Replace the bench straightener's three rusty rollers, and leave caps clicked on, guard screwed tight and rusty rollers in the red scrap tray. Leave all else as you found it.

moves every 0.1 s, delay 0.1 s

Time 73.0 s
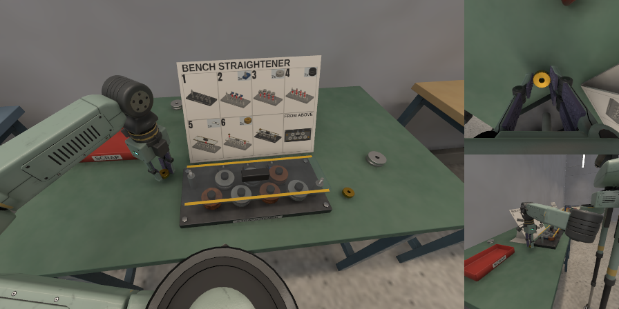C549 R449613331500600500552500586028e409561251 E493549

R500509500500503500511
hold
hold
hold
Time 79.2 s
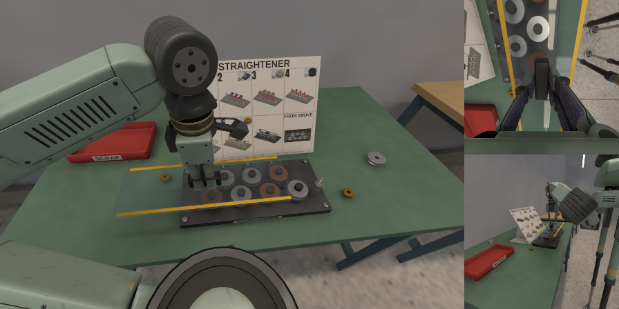C549 R483583304501600500510500401022e413547257 E493549

R446508487e505499430
R444508488e510499435
R444507490e513498443
R444508491e512503455
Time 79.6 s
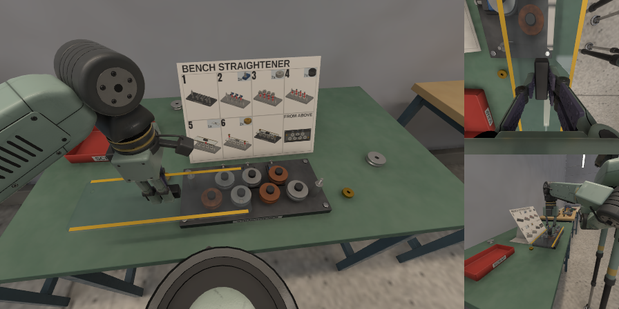C549 R458587299501600500510500401022e415548222 E493549

R444507494e513498464
R445508496e509503474
R445510498e505507483
R445514499e506500487
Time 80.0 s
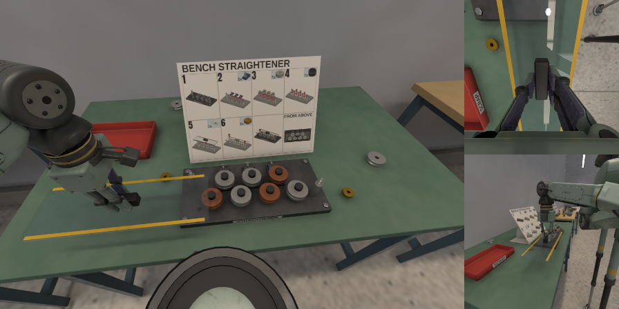C549 R435591297501600500510500401022e418550210 E493549

R449521501e504500491
R455528502e499510496
R466537503e495519499
R476542502
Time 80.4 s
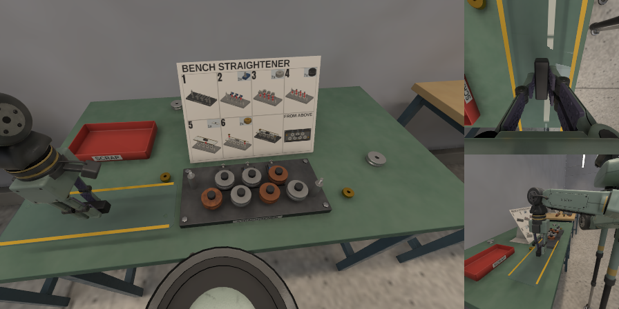C549 R418600297501600500511500401022e419552207 E493549

R488536502
R496525501
R500515502
R501509501500500500515
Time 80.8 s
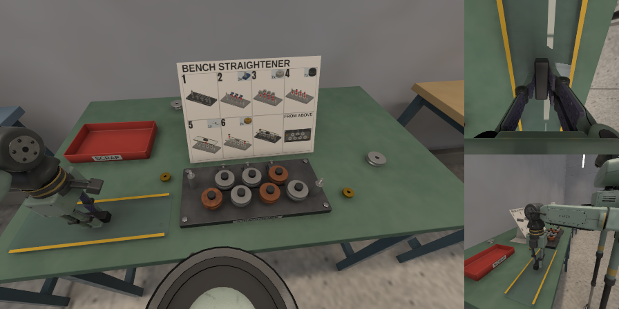C549 R414614297500600500511500401022e417559207 E493549

R501504501
R500501500
hold
hold
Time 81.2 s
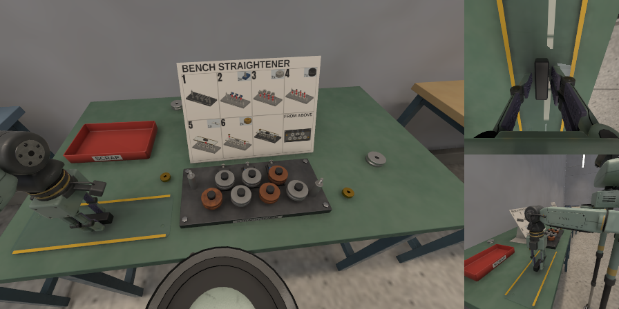C549 R414615297500600500511500401037e417560207 E493549

hold
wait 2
R500490500
R501479500500500500497
R507470500500496500500
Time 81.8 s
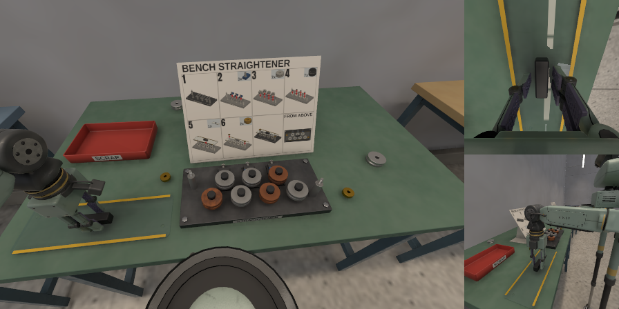C549 R414613297500600500511500401037e417560207 E493549

R516470500500491500500
R532474501500486500500
R546482502499482500500
R555488503499480500500
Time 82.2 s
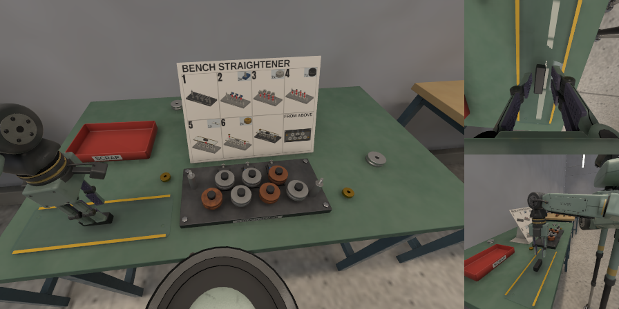C549 R426601298500600500528500404034e419550208 E493549

R558493505500479500500
R559496506500479499500e499483516
R558497507500480499500e493492525
R557497509500480499500e488498533
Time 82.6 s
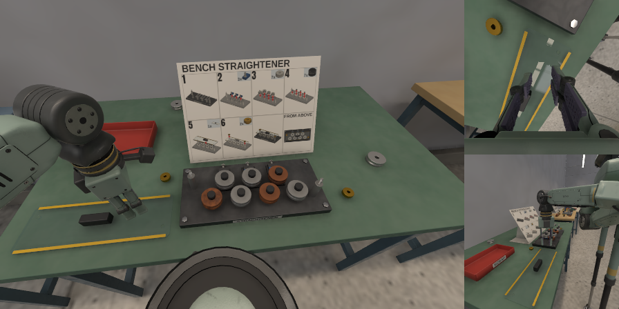C549 R446599299499600500552500414034e420543212 E493549

R558497511501479499500e487499542
R557497512501479499500e486502551
R558497513500479499500e490497559
R558497514500480499500e495496566
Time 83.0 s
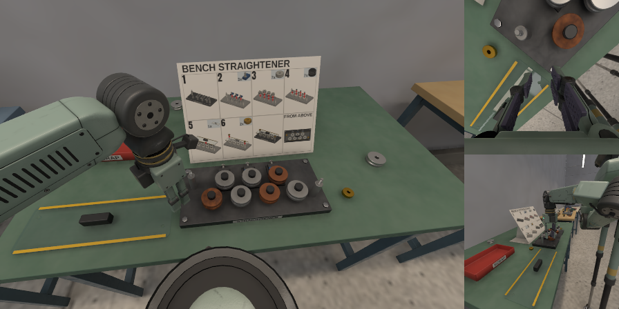C549 R472597304499600500577501436034e415541235 E493549

R558497516500480499500e500497573
R557497517501480499500e505502578
R555497518501479498500e512505578
R555497520500479498500e519508579
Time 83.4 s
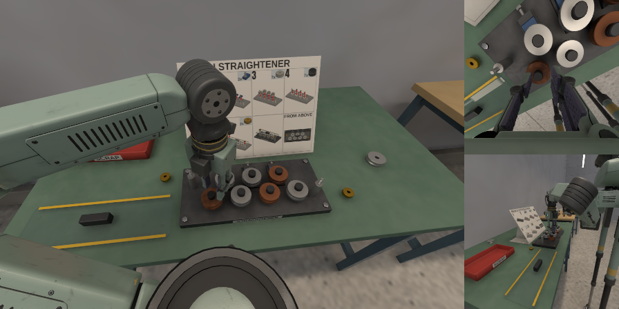C549 R493596309499600500590501456034e416540258 E493549

R555497521500479499500e528506578
R554497522500480500500e534503570
R554497523501480499500e539500562
R552500523501481499500e540505556
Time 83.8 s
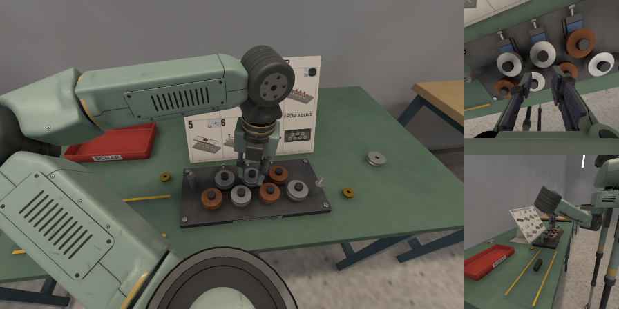C549 R518594319499600500599501488034e431541295 E493549

R547502522501482499500e539502545
R535507517500485499500e532508534
R523508512501490499500e520513524
R510506506501495499500e508513513
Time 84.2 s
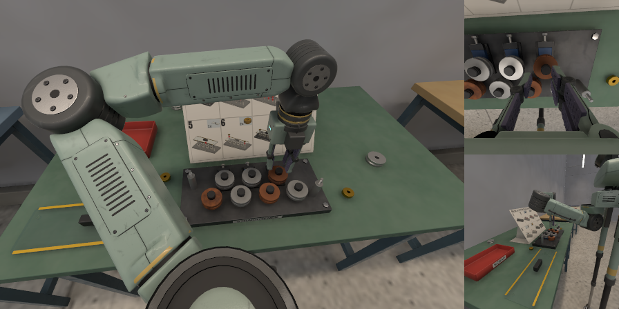C549 R532596325499600499600501508034e442542308 E493549

R503503503
hold
hold
hold
hold
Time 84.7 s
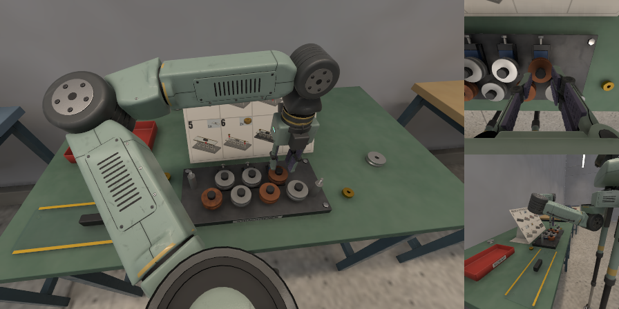C549 R533597327500600500599500511034e445546311 E493549

R499505500
R498511500
R499515500
R500515500
R500512500
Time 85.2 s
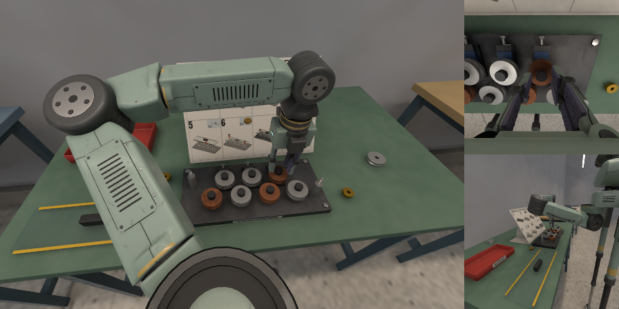C549 R533602327500600500599500511034e444548312 E493549

R500507500
R500503500
hold
R500501500500500500490
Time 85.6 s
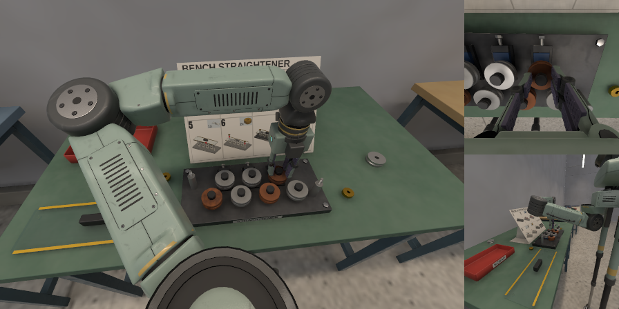C549 R533604327500600500599500511034e444548312 E493549

R500501500500500500490
R500501500500500500490
R500501500500501500490
R499501500500501500488
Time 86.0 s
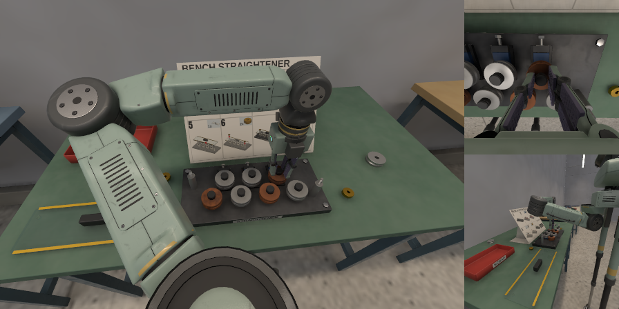C549 R533604327500600500599500511024e444548312 E493549

R499501500500500500500
hold
hold
hold
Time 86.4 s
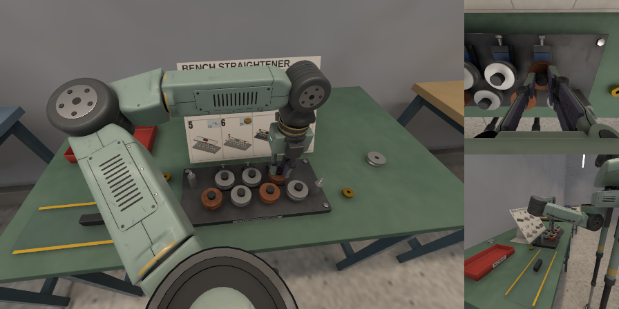C549 R533604327500600500599500510020e444548312 E493549

hold
hold
R500501500500500500490
hold
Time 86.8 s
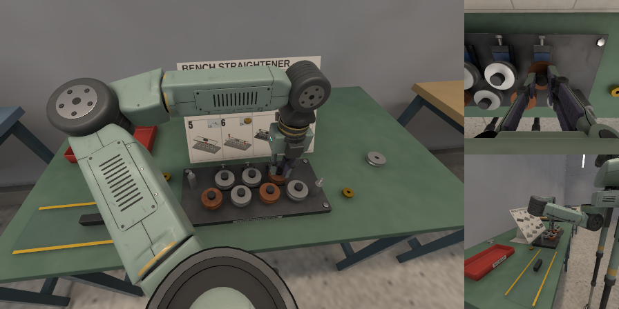C549 R533604327500600500599500511019e444548312 E493549

R500502500498500500500
R500502500496500500500
R500503501494500499500
R500503501492500499500
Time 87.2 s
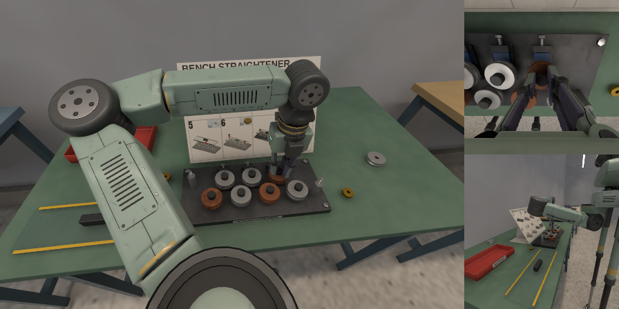C549 R533604327500600497599500511019e444549312 E493549

R500504500491500499500
R500504500491501500500
R500504500493501500500
hold
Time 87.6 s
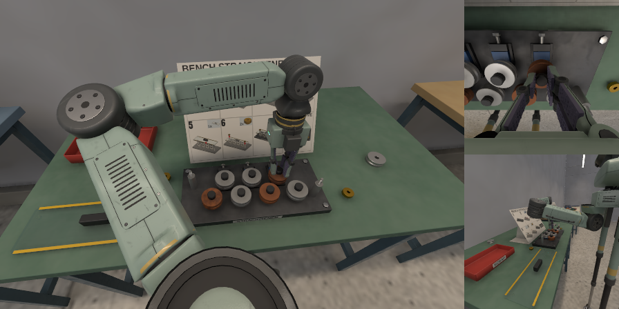C549 R533604327502599486599500510019e444552314 E493549

hold
R500502499503500501500
R500499498507500501500
R501494499510500502500
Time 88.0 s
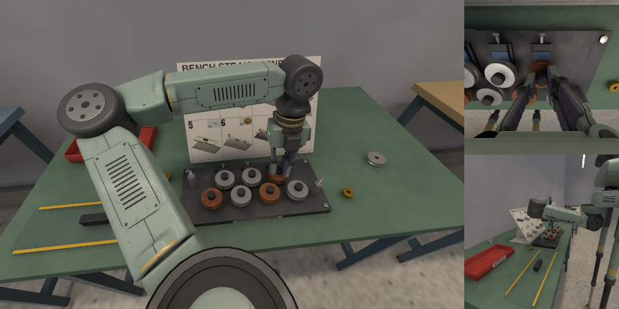C549 R533604327502599489599500510019e444551314 E493549

R501489499510500501500
R504485500507500501500
R508485500
R523491502
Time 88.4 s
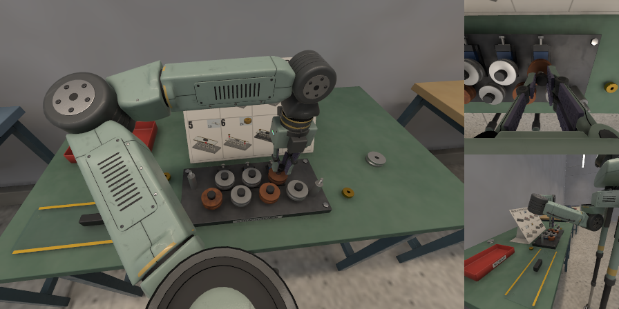C549 R534598327500600500599500510019e446545312 E493549

R538500504e535496522
R550510506
R555516506
R557520506
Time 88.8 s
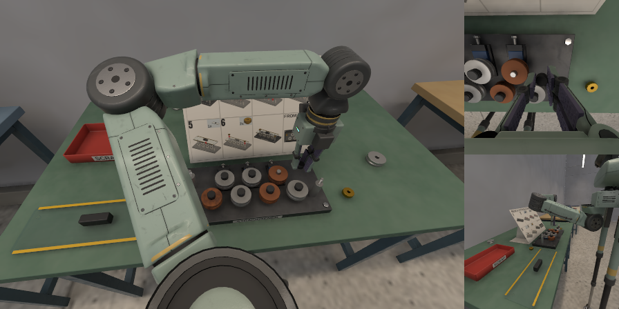C549 R552601329499600499599501510019e463543322 E493549

R556522506
R552526505
R545527504
R530526503
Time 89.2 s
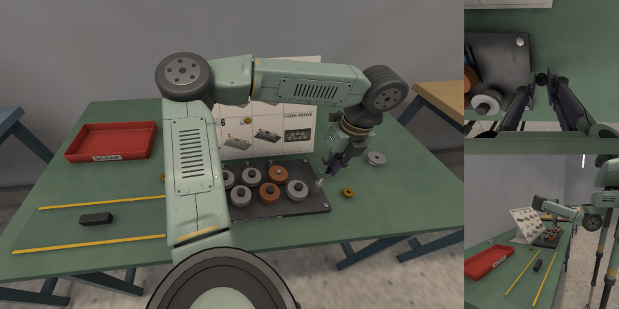C549 R574611330499600499599501510019e484546329 E493549

R515522502
R504516501
R501509500500500499514
R500504500
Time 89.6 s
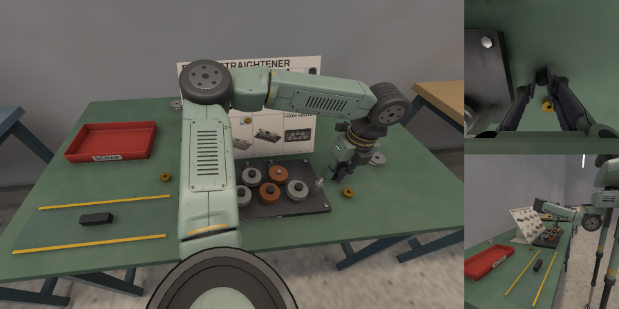C549 R578617331500600500599500510019e488549331 E493549

hold
hold
hold
R500501500
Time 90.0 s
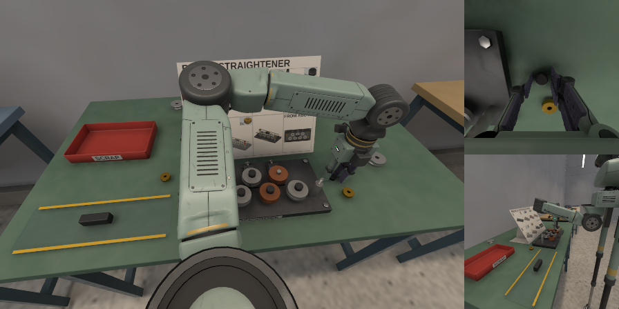C549 R578618331500600500599500510033e488550331 E493549

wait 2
R500492500e500500500
R499483500500500500529
R496474500
R490472499
R477474498
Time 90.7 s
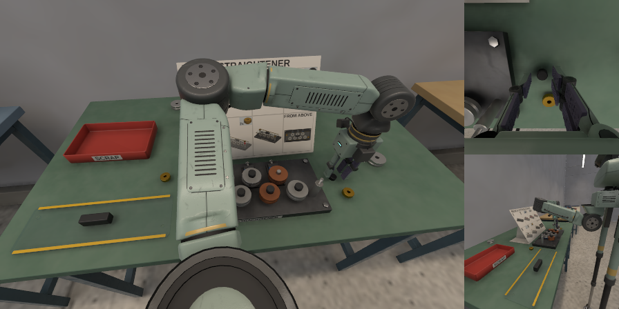C549 R577612331500600500599500510040e487548330 E493549

R463478496
R453482495
R450485495
R449487495e451500481
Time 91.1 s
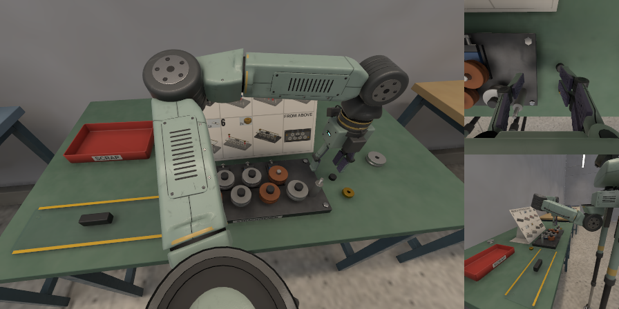C549 R564603330500600500599500510062e473543326 E493549

R449489495
R450491495
R455494495
R465498496
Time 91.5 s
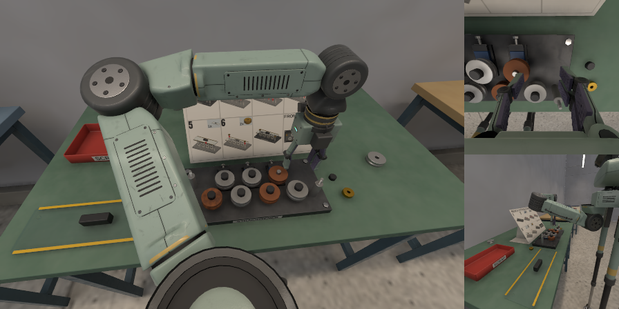C549 R544598328501600501599499510062e454543317 E493549

R478502498
R489503500
hold
hold
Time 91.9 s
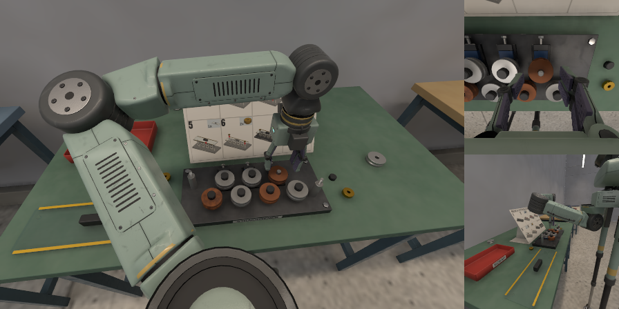C549 R533598327500600500599500510062e444545311 E493549

hold
hold
hold
R500501500
hold
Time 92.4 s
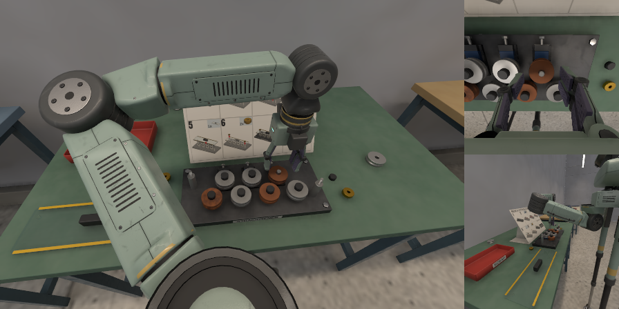C549 R533598327500600500599500510062e444545311 E493549

hold
hold
R500506500
R500513500
R500523500
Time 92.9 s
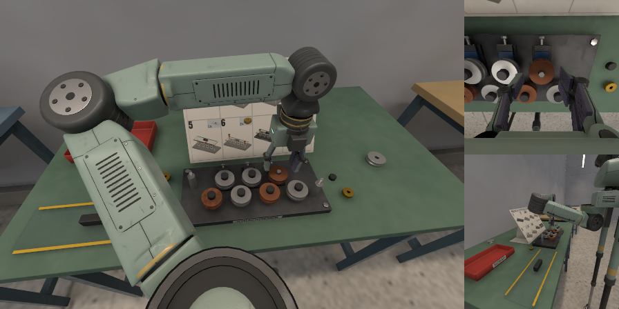C549 R533600327500600500599500510062e444545311 E493549

R500528500e497514504
R500522500e498513504
R500511500
R500503500
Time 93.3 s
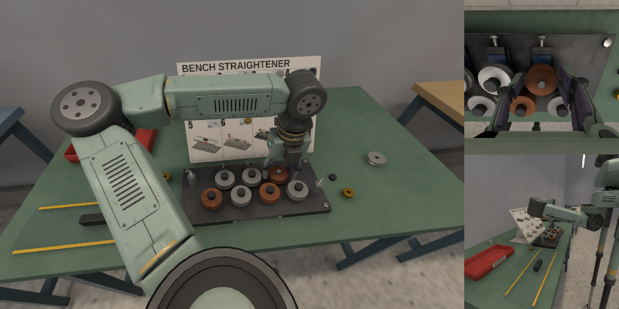C549 R533609327500600500599500510062e444550313 E493549

hold
hold
R500500500500500500480
hold
hold
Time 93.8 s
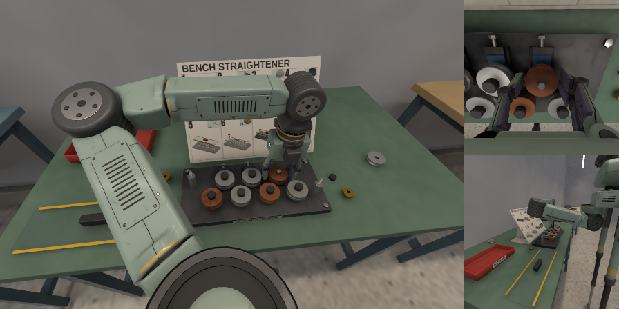C549 R533609327500600500599500510061e444550313 E493549

hold
hold
hold
hold
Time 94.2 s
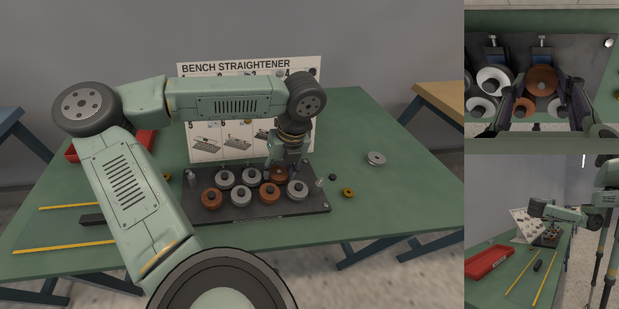C549 R533609327500600500599500510053e444550313 E493549

hold
R500490500
R499478500
R495464499
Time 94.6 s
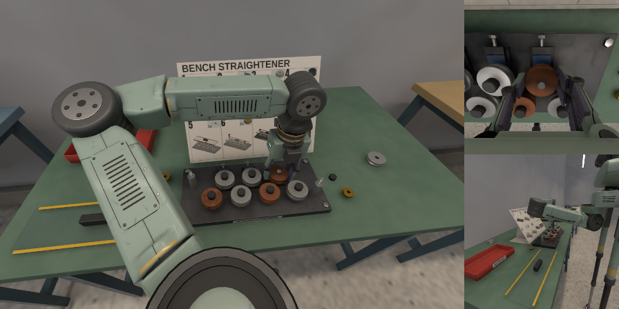C549 R533607327500600500599500510053e444548312 E493549

R488457498
R473460497
R459471496e470501471
R447484496e462512465
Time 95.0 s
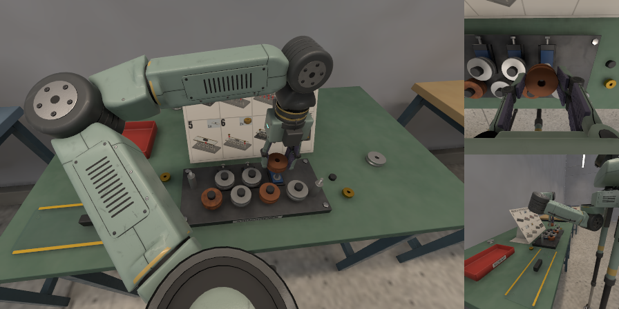C549 R528593326500600500599500510053e440544307 E493549

R442493497e461514459
R441499499e462505449
R441502501e468502447
R441503504e473498445
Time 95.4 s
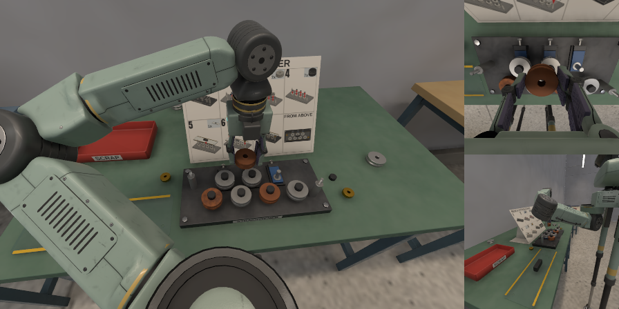C549 R502589325501600500599499510053e421548284 E493549

R442503506e479503452
R443503509e485500456
R443503511e489498460
R442503514
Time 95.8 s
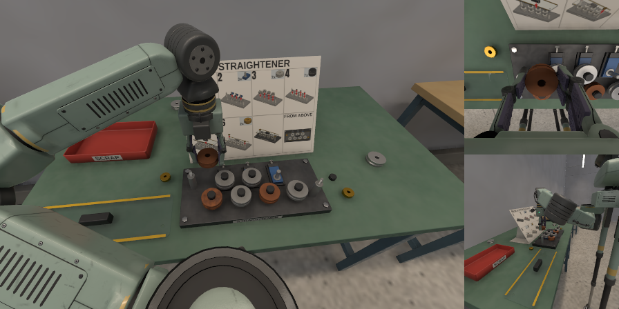C549 R482590327501600500599499510053e415549270 E493549

R443502516e494500473
R445503519e498495481
R446502522e499497489
R447503524
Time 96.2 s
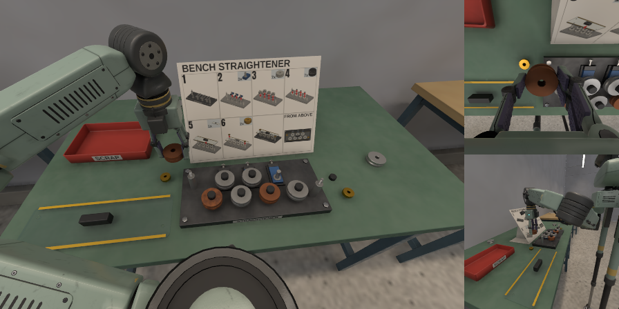C549 R459592334501600500599499510053e413549258 E493549

R447503527
R449503529
R451503531
R452505533
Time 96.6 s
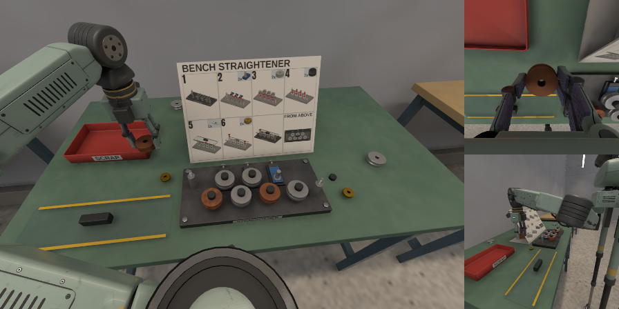C549 R437593344501600500599499510053e412551260 E493549

R455508534
R458514534
R465521531
R478523521
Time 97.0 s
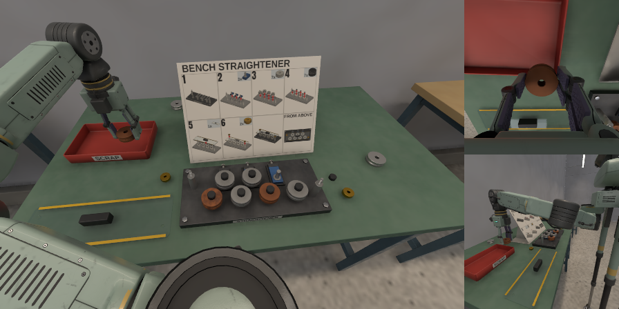C549 R416598359501600499599499510053e414555272 E493549

R489520511
R497511505
hold
hold
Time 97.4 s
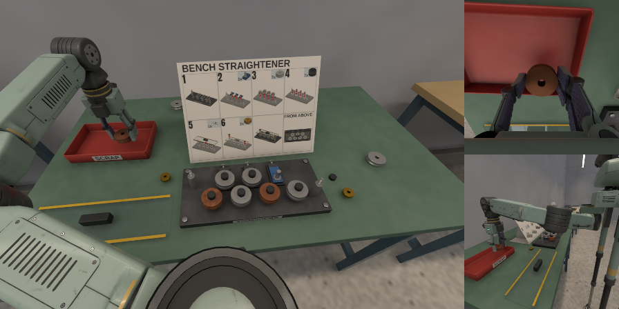C549 R412605363500600500599500510053e414558274 E493549

hold
R501505500
R501511500
R500517500
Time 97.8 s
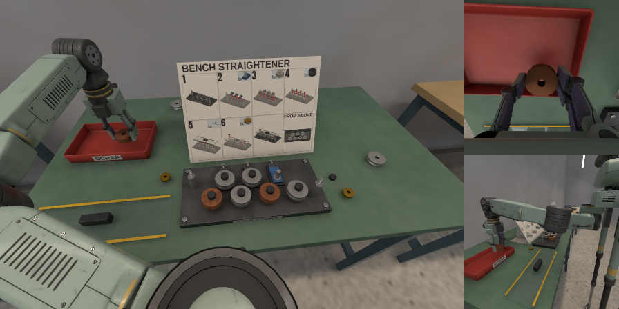C549 R412605364500600500599500510053e414559274 E493549

R500518500
R500519500
R500518499
R500514500
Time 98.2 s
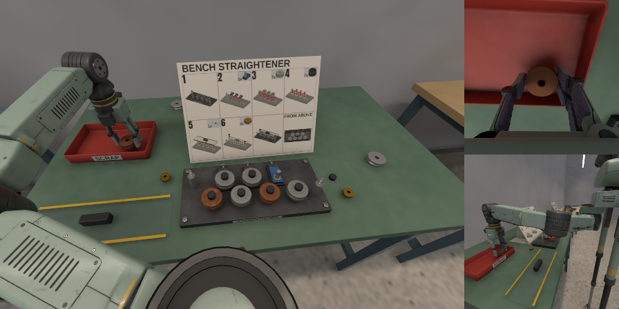C549 R412614364500600500599500510053e413563273 E493549

R500508500500500500511
hold
hold
hold
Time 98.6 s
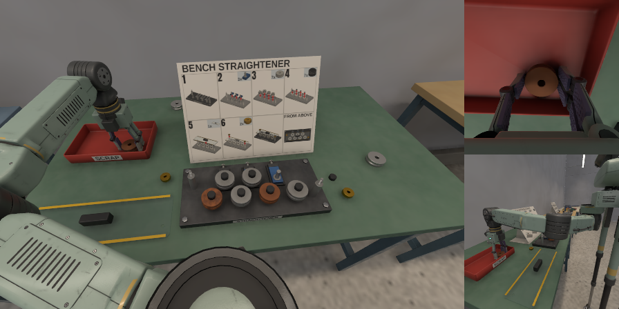C549 R412617364500600500599500510060e413564273 E493549

hold
hold
R500491500
R501480500500500500504
R504470504500504500500
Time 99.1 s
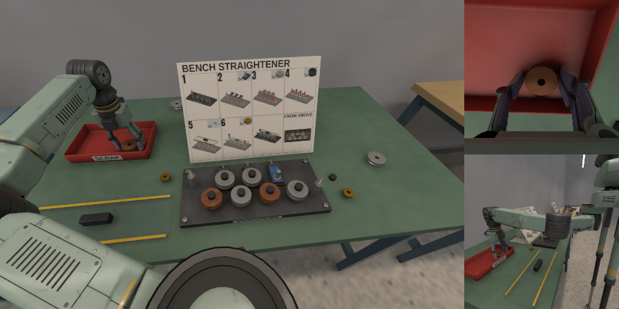C549 R412614364500600500599500510065e413562274 E493549

R508467509500509500500
R518467519500515500500
R527468527500519500500
R532470532500522500500
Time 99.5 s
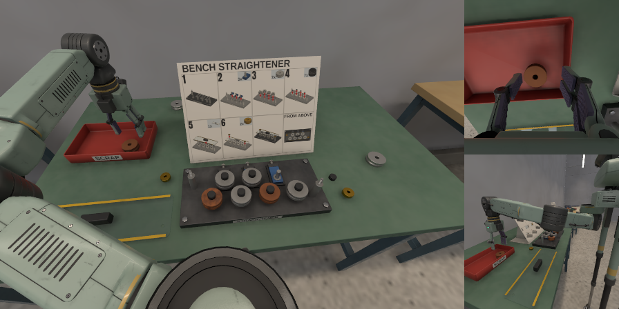C549 R419600370500600500600500491068e417556281 E493549

R533472534500523500500
R533475534500522500500
R532478533500521501500
R525486525500516501500
